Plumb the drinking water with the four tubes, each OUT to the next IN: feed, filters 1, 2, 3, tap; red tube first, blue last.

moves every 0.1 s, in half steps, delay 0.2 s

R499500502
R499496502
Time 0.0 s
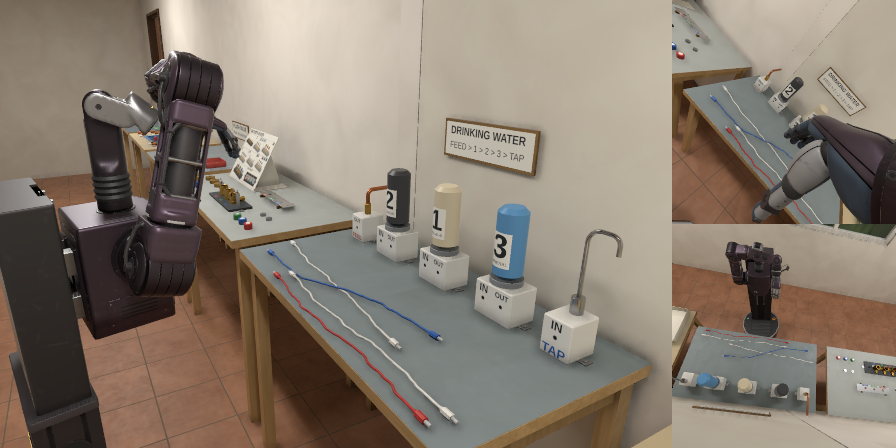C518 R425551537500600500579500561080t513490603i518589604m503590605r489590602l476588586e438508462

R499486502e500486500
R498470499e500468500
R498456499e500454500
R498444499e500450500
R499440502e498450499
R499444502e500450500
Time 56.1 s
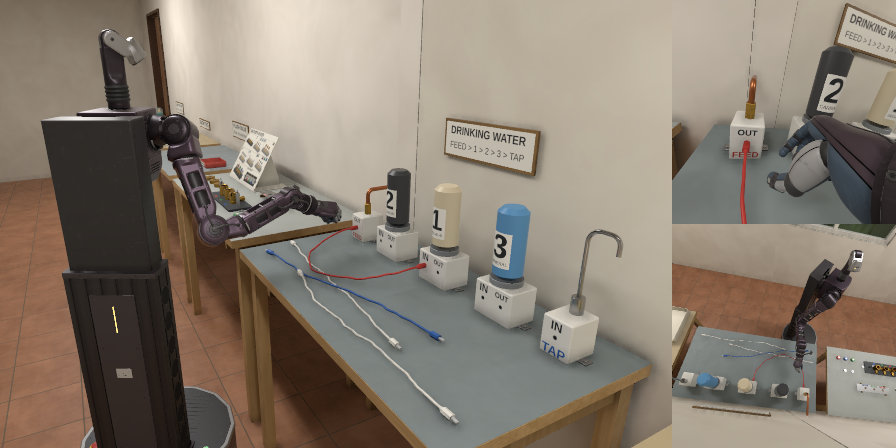C518 R485634655513583554597479508013t512521604i513557605m505537562r491534556l482533550e401617588

R398536502494474525500
R441518500497484515500
R476506500
hold
R499500502
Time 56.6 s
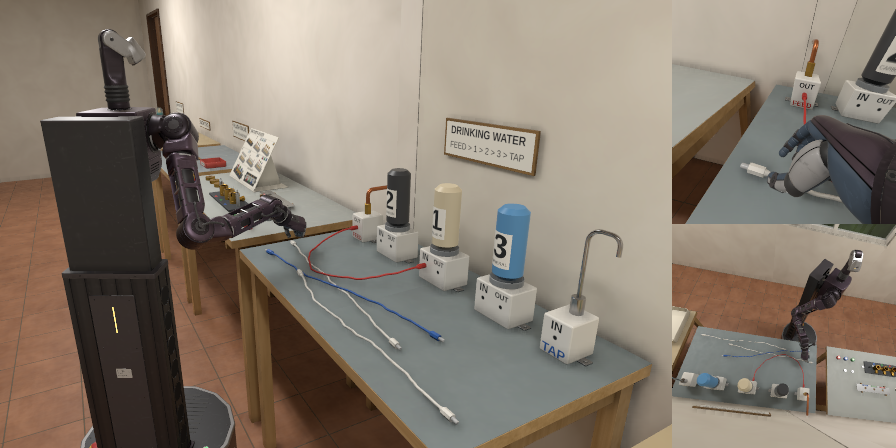C518 R459644656483585550595500533013t512521604i513557605m505537562r491534556l482533550e397612578

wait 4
R499500504
hold
hold
hold
R499512519500496500500e520494499
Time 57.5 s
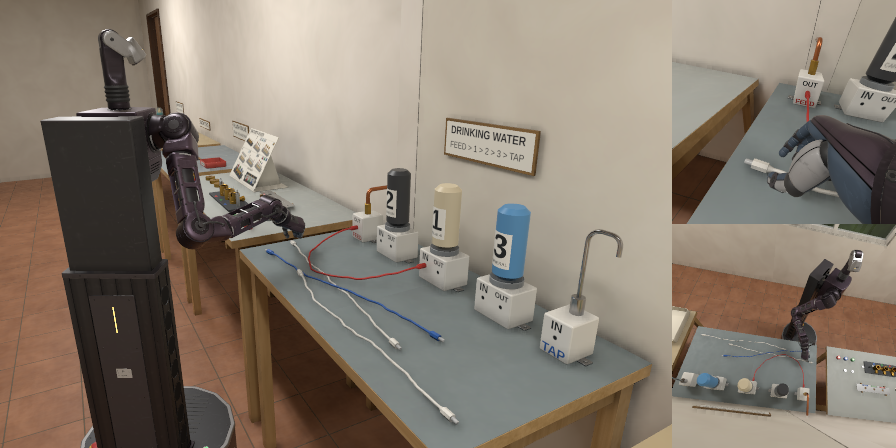C518 R459644656483585550594500533013t512521604i513557605m505537562r491534556l482533550e397612578

R499526533500490500500e537492504
R500538539500488500500e538494509
R500538532500490500500
R498536520
R496530512
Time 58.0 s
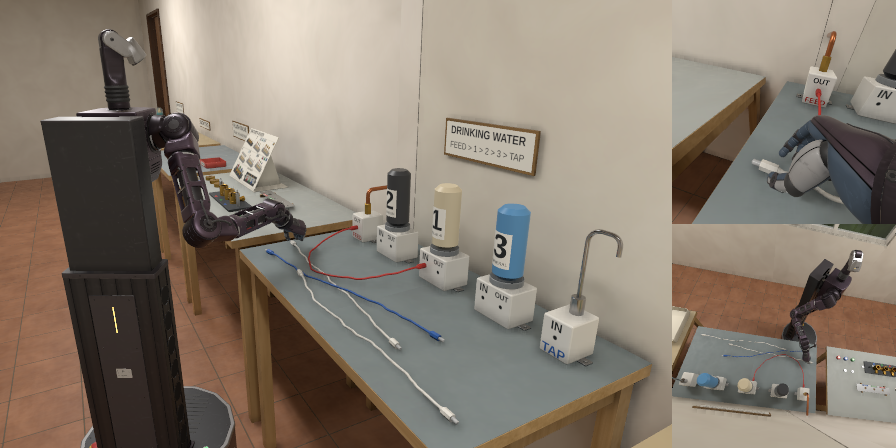C518 R459650662479585549592500539013t512521604i513557605m505537562r491534556l482533550e403611579

R497520505
hold
hold
hold
hold
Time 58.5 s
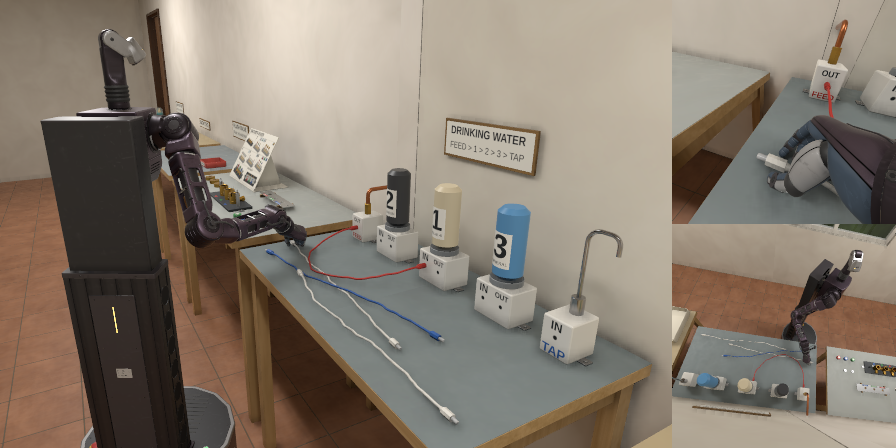C518 R459654663479585549592500540013t512521604i513557605m505537562r491534556l482533550e403612581

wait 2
R498502499t500504500i500495500
R500504497
Rt500504500i500495500
Rt500504500i501495500
Ri500495500
Rt499504500i500494500
Rt500506499i501493498
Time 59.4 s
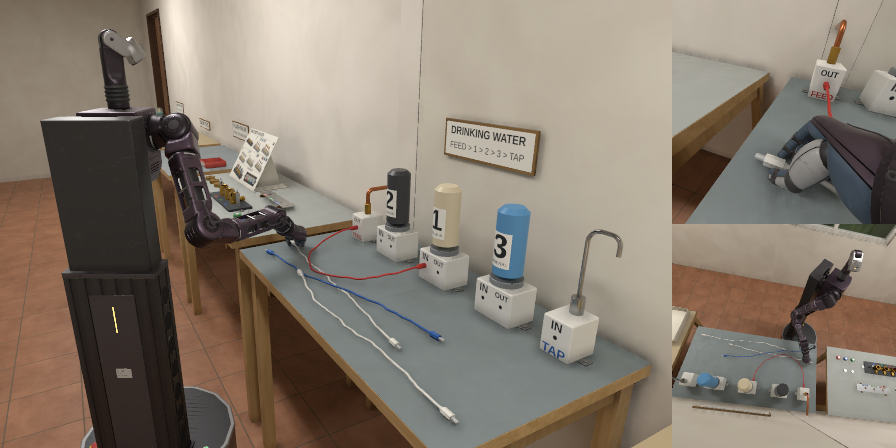C518 R459654663479585549592500540006t513525605i513552606m505537562r491534556l482533550e403612581

Rt501517494i503483493m500500498r500500498l501500498
Rt502527488i505474486m500500497
R499500502t502528487i505474486r500500497
R497480500t503530486i506473485m500500497l501500498
R496460495500498500500r500500498
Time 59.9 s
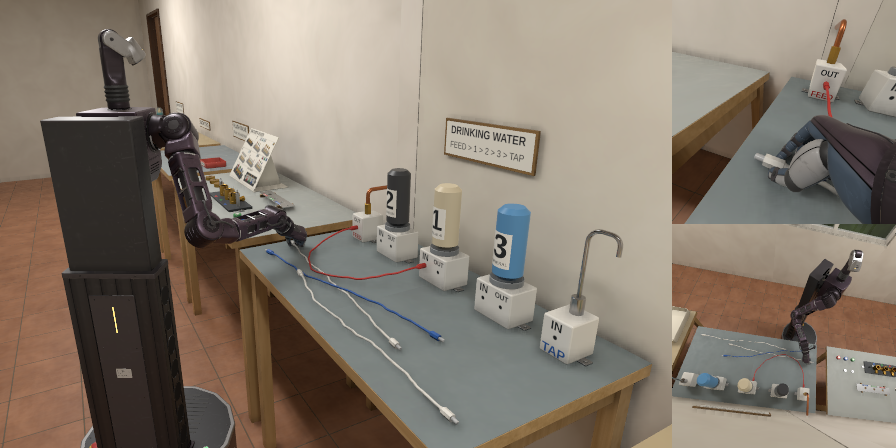C518 R459654662479585549592500540003t514527604i514549605m505537560r491534553l482533549e403612581

R485450470500492500500t502522492i504479491m500500497r500500498l500500498
R474456440500486500500t500513495i502487495r500500498l500500498
R465472410500482500500t501516495i503486495m500500497r500500498
R468486392500486500500t501518493i503482492r500500498l500500498
R488492389500502500500t502521492i504479491m500500498r500501498
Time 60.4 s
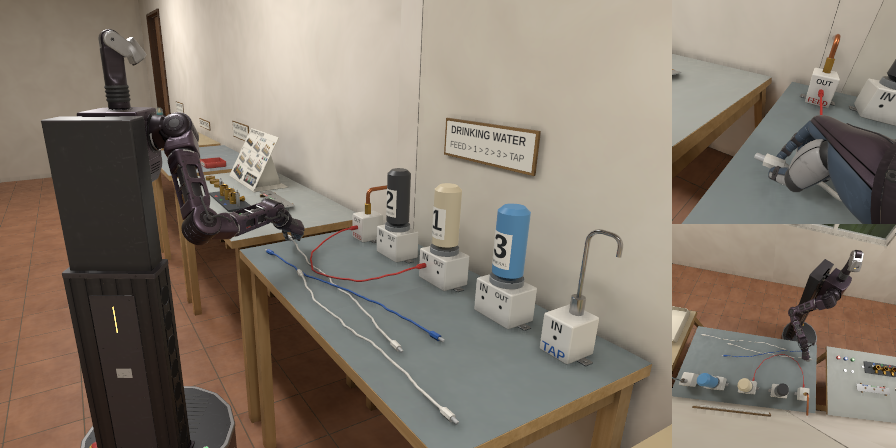C518 R455646653475585547589500546004t513527604i513549606m505537556r492534550l482533546e402603569

R510490392500520500500t503524490i504477489m500500498r500501498l500501498
R527488402500534500500t502516495i503484494
R536488413500540500500t502514496i503487495m500501498r500501499
R541488424500542500500r500501499l500501499
R544488433500544500500
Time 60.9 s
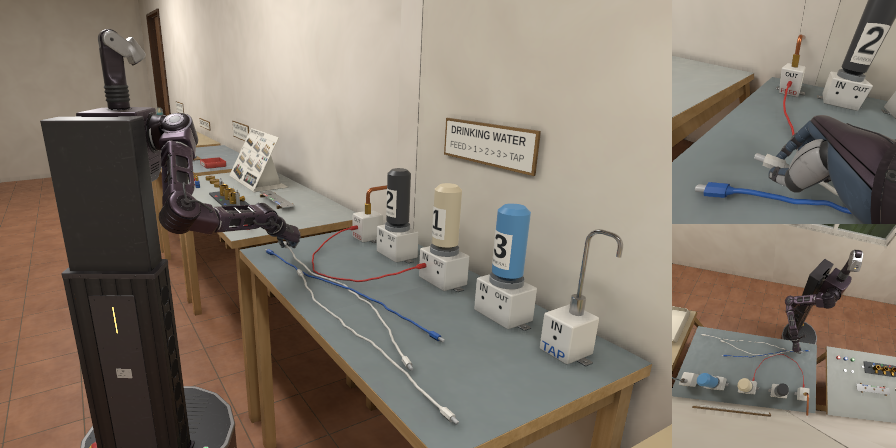C518 R458643628483585551595500532004t513526604i514549606m505537553r492535548l482534543e392592557

R548490453501544498500r500501499
R550492474501544498500t502516494i500485494
R554494496502544497500
R556494510504544498500t503516494
R557494520505544496500t503519493i503483493
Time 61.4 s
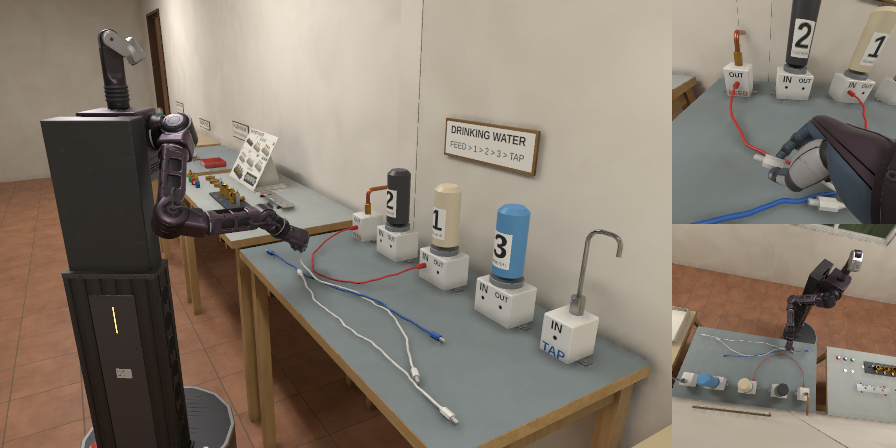C518 R470641618502584554600500498005t513526604i513549605m505538552r492536547l482535543e387600562

R557494523505544496500t502517494i503485494
R556494522503544495500t502519493i503483493
R556494522503544495500t502522492i504480491
R556494522505544496500t502524490i504477489
R556496522505544496500t503527488i505475487
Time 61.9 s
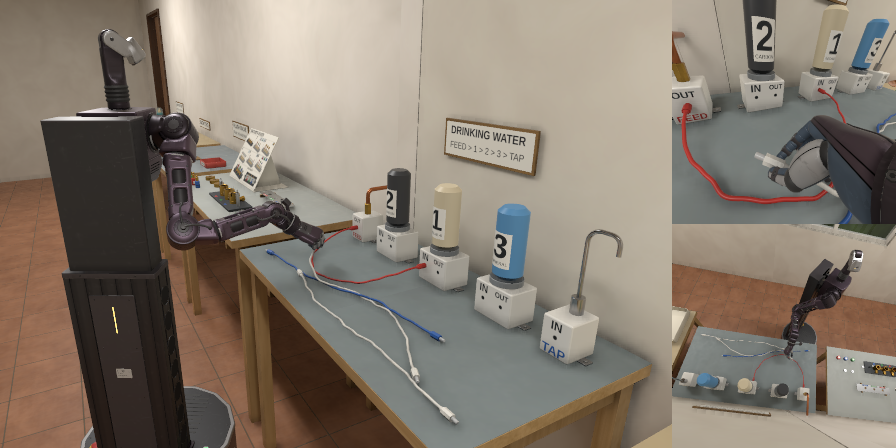C518 R484640622523581554593498463004t514527604i513549605m505538552r492536547l482535543e390615580

R556494522505544496500t503529486i505473485
R554496521504544498500i505472485
R554494523504544498500
R554494523502542497500
R557496523503542495500
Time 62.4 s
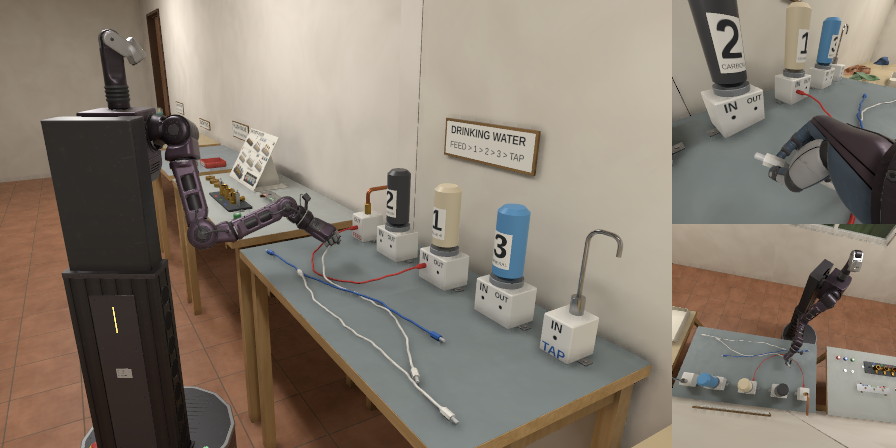C518 R498639627542578546574499433004t514527604i513549605m505538552r492536547l482535543e399623603

R559498524503540495500
R558502526506534495500
R557506527505526493500
R553512525505518493500e546480542
R549516524505512493500
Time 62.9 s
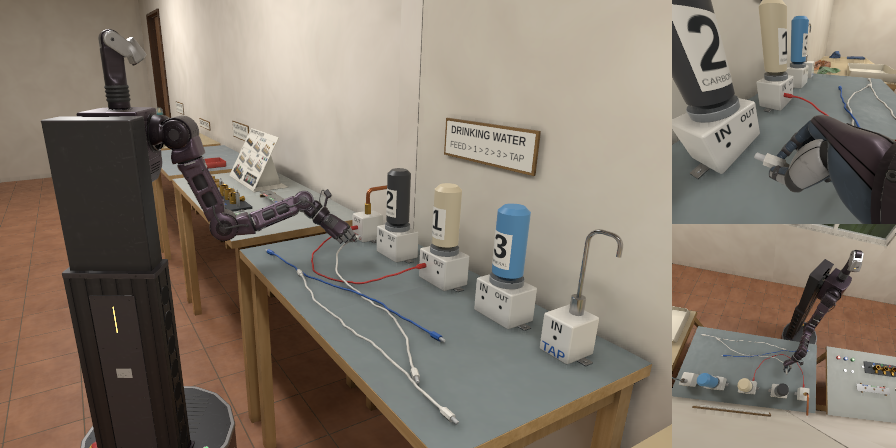C518 R513639632557575534552500414003t513528604i513549605m505538552r492536547l482535543e410621623

R541518521505506493500
R532518520503502492500
R520510514
Rt503521492i504479491
Rt502513496i502487495
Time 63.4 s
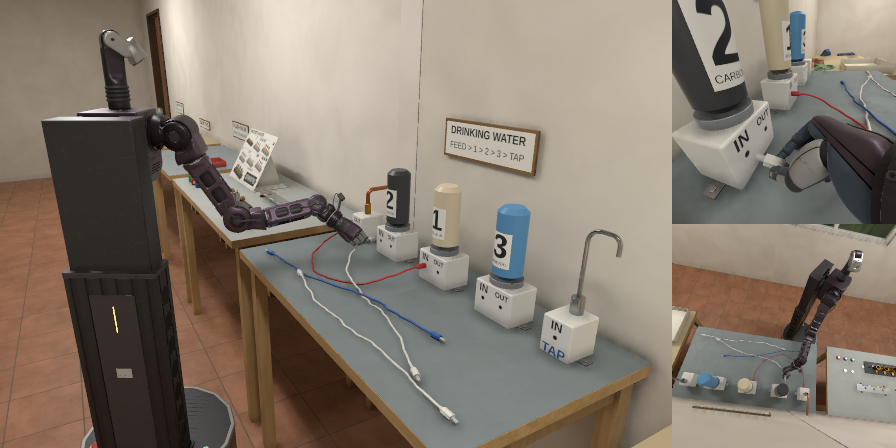C518 R523643637562571533547500412003t513528604i513549605m505538552r492536547l482535543e417617628

hold
R497500500
Rt503514496
hold
hold
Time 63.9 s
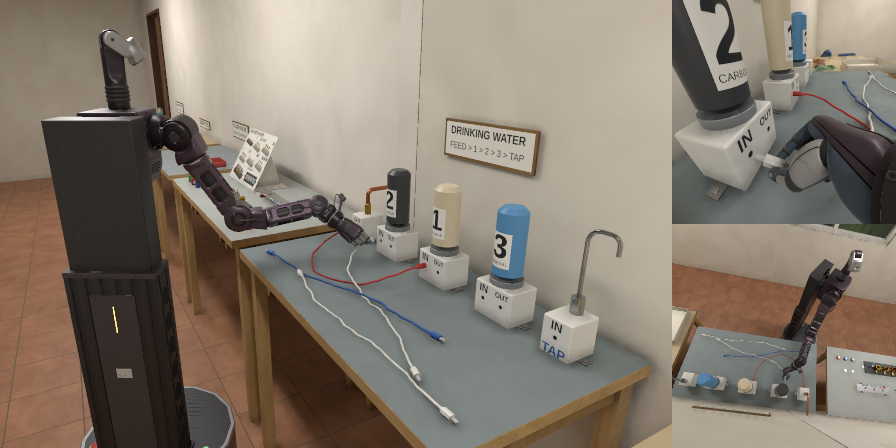C518 R523643637562571533547500412005t513527604i513550606m505538552r492536547l482535543e418617628

hold
hold
hold
R498498499
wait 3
R507500505501500498500
R515502506502500497500
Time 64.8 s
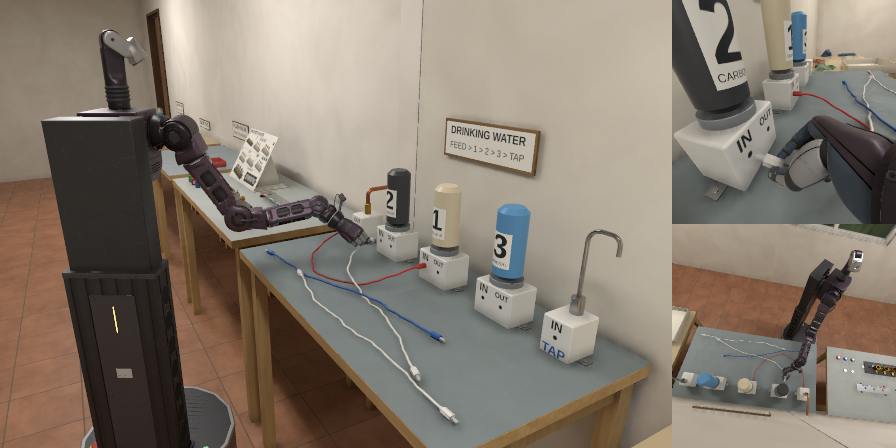C518 R523643637562571533547500412005t514527605i513550606m505538552r492536547l482535543e418617628

R518506505
R512506501502502497500
R507508497
R505506496
R507506497500500500500
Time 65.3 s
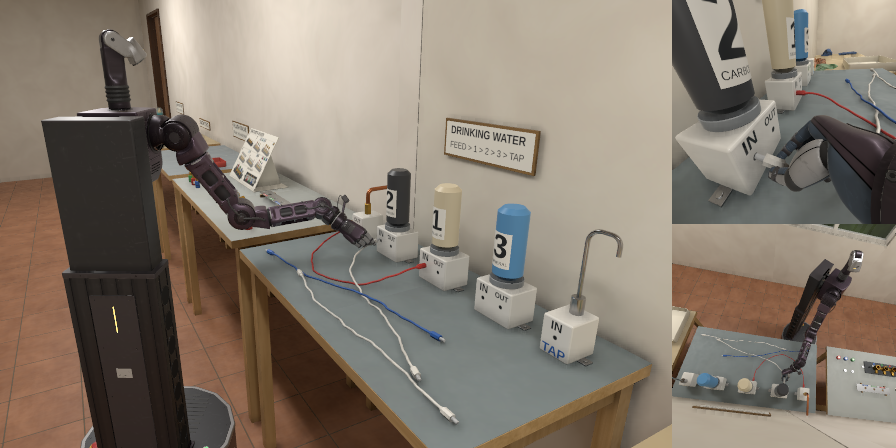C518 R526645637564569534547500412005t514527605i513550606m505538552r492536547l482535543e420616629

R506506499
R504502501
R500498503
hold
hold
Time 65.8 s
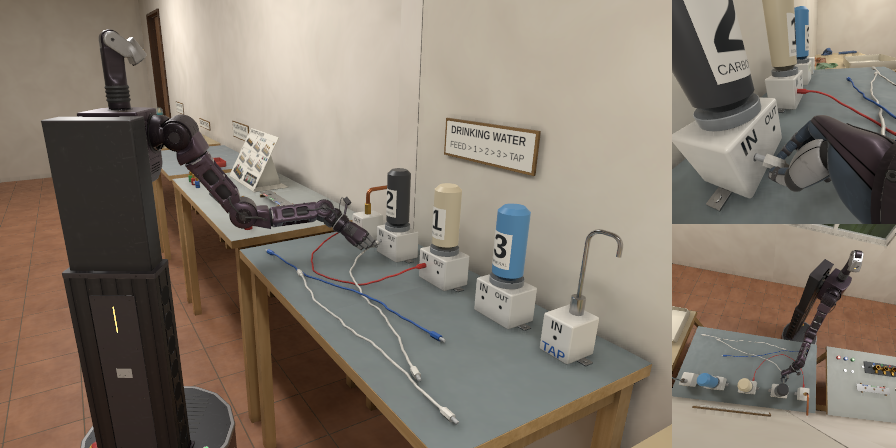C518 R528646637564569534547500412005t513527605i513550605m505538552r492536547l482535543e422614629

hold
R499492502494502513500
R499486504487502525500
R503482507483504532500t503516494i503485494
R503484510484504530500
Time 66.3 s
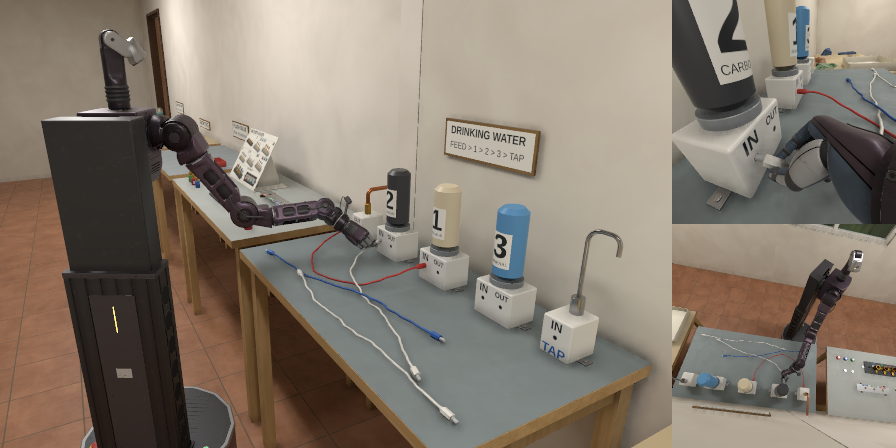C518 R528645637559575531546500411005t513527605i513550605m505538552r492536547l482535543e424613630

R506488509488502521500t503519493i503482493
R508492510t504520492i503478491
R509496511t505523491i504476489
R511498512t506525489i505473487
Rt506527487i506470484
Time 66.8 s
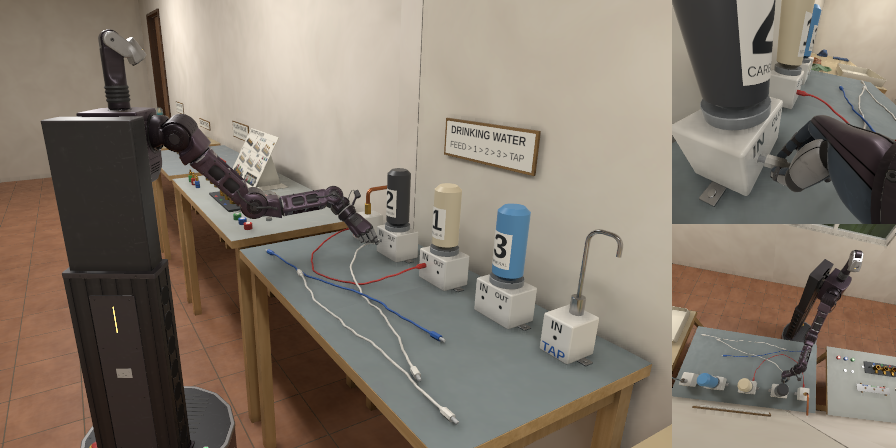C518 R529644638547585523545499410003t512528604i513551606m505538552r492536547l482535543e430607633

R506498509t506527487
hold
Rt507526488i506471485
hold
hold
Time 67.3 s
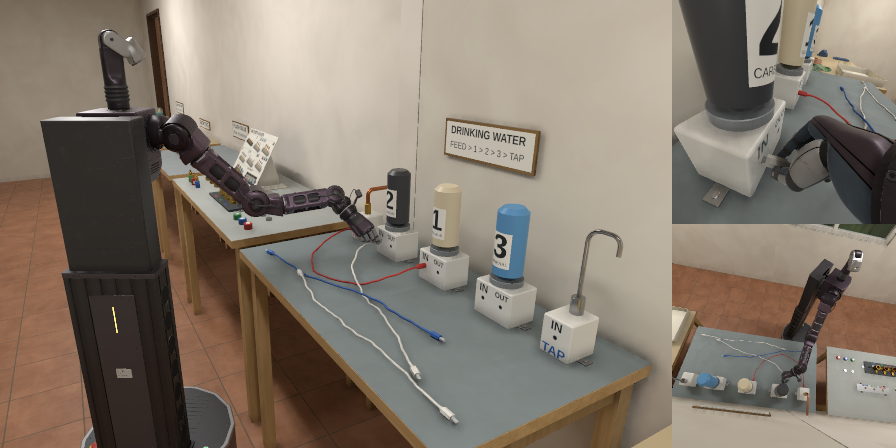C518 R529643638547585523544499410003t511529604i513551606m505538552r492536547l482535543e431606634

R500498503t504514495i503484494
R496498499502500497500t499500500i500499500
R488502496506498487500t500498500i500502500
R479504492512498476500t500496500i499504500
R469508488515496472500t501494500i500505499m500500502r500500501l500500501
R468506487515498472500t501495500m500497504r500497503l500498504
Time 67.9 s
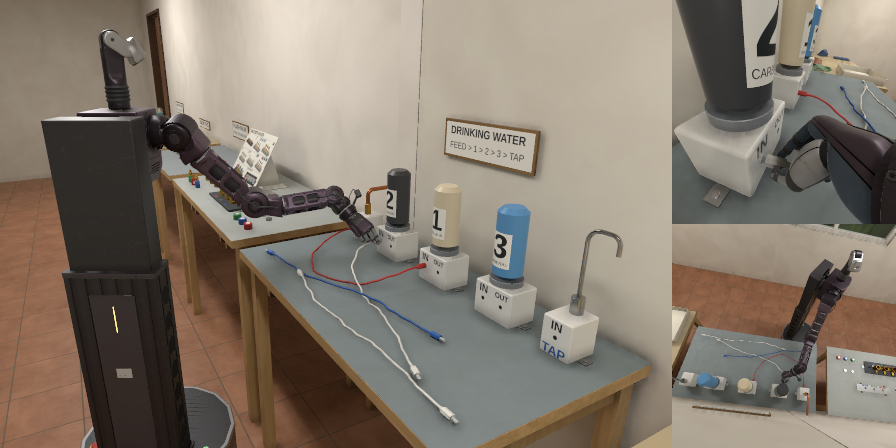C518 R529644638551582525545500411006t511527604i513554606m505538552r492536547l482535543e427610632

R477504491509498480500t501498500i500501499m500499504r500498505l500499503
R491502496505500489500m500499506r500499503l501498503
Ri500499500m500500505r500500502l501499504
Rm500500502r500500502
Ri500499500m500500502
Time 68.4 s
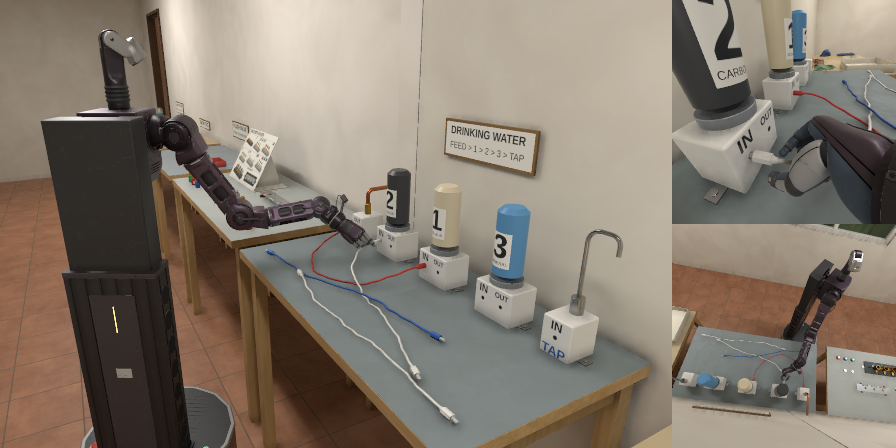C518 R525644636563571533546500411011t512523604i513557605m505536558r492534551l482533546e419616629

Rt500503500i500495500m500501503r500500503
R499496502l500500501
R500498503t500503500i500495500
R500498503t500503501i500495500
R500498503i500495500
